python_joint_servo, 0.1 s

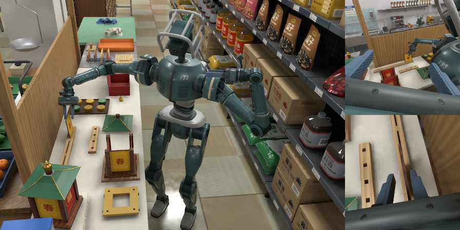R joints 135 112 -133 90 -74 65 -56, 382 -552 133, 53 34 -78, 54 -84 0, 30. L joints 34 60 38 128 -39 76 -21, 236 233 548, 24 -97 -7, -93 -20 -32, 110. Torso joints 458. Base. Camera 1482 619 1154, -76 -35 -55, -43 90 4
right.servo_j([2.359, 1.949, -2.329, 1.568, -1.291, 1.134, -0.975])
right.gripper.move(0.030)
left.servo_j([0.590, 1.052, 0.661, 2.229, -0.676, 1.326, -0.370])
left.gripper.move(0.110)
torso.move(0.458)
base.move(0.000, 0.000, 0.000)

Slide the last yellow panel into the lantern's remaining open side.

right.servo_j([2.358, 1.951, -2.328, 1.570, -1.293, 1.133, -0.972])
right.gripper.move(0.000)
